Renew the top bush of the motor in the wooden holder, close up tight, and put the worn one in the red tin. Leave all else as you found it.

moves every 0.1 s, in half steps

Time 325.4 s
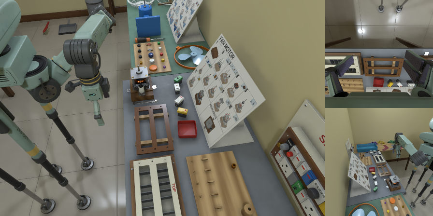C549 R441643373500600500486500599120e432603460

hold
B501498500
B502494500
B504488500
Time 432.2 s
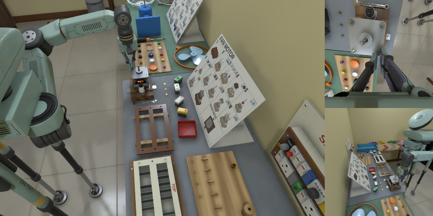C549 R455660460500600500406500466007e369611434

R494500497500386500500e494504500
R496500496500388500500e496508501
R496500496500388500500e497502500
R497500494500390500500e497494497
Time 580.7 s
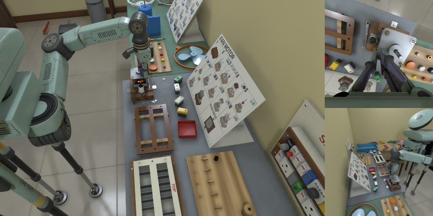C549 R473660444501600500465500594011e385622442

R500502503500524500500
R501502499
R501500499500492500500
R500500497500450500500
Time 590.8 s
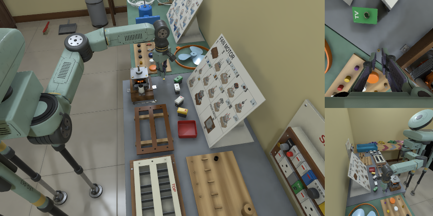C549 R493683471500600500433500426014e407623442

R500520500
hold
R500500500
hold
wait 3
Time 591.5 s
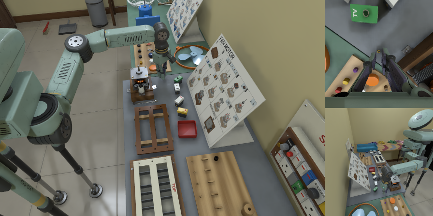C549 R493684471500600500433500426014e407624443

R500510500
R500518500500502500500
R500520500
R500516500
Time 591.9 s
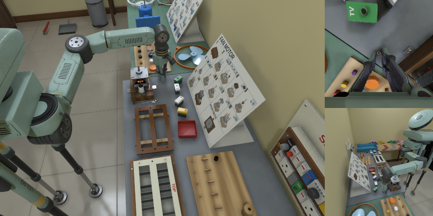C549 R493687471500600500433500426014e407625443

hold
hold
R500502500500500500492
hold
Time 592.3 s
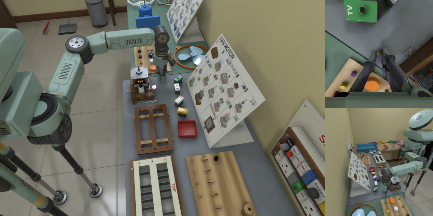C549 R493688471500600500433500426012e407626443

hold
hold
hold
hold
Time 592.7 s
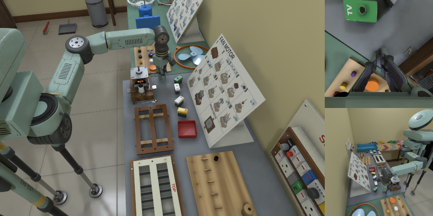C549 R493688471500600500433500426007e407626443

R500500500500500500497
hold
hold
hold
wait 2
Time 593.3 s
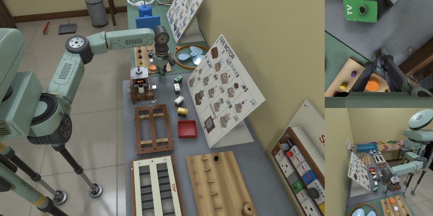C549 R493688471500600500433500426007e407626443

R500490500
R500476500500498500500
R499458499500490500500
R496444498500482500500
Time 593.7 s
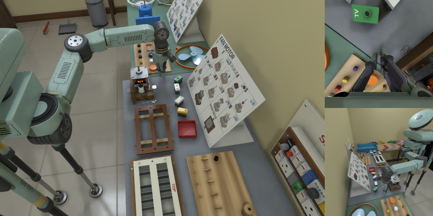C549 R493682470500600500436500423007e407623443

R489426497500470500500
R481410493499456501500
R468404489499440501500
R457408482500426500500e464454484
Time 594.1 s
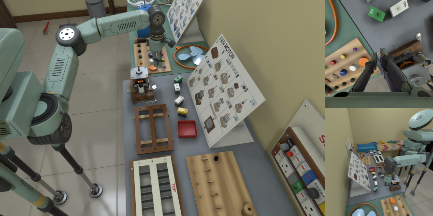C549 R487662469500600500470500405007e404613440

R443418479500412500500e449478492
R432432475499402501500e441500500
R426448475499398501500e435500497
R428464474499398501500e431492490
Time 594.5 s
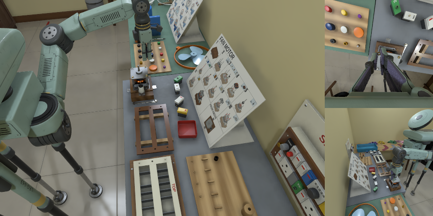C549 R473649463501600500542500409007e390610438

R428480474499396501500e433496488
R430492474499396501500e433504488
R439510477499398501500e438508488
R448522482499404501500e445508487
